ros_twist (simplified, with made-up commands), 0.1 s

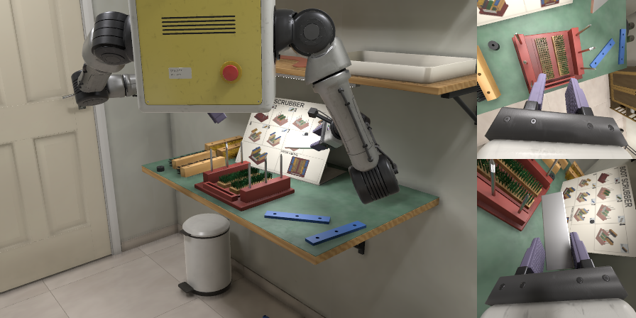R 443 -270 200, 63 59 -51, 70 -15 70, 45. L 489 69 264, 5 -54 -84, -90 -38 20, 36. Base. Camera -1093 -216 638, 94 13 -31, 13 -99 -3

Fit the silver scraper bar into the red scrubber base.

right_twist: {linear: {x: -0.013, y: 0.183, z: 0.043}, angular: {x: 0.02, y: -0.58, z: 0.41}}
right_gripper: {position: 0.034}
left_twist: {linear: {x: -0.021, y: -0.161, z: 0.042}, angular: {x: 0.14, y: 0.26, z: -0.60}}
left_gripper: {position: 0.036}
cmd_vel: {linear: {x: 0.000, y: 0.000}, angular: {z: 0.00}}
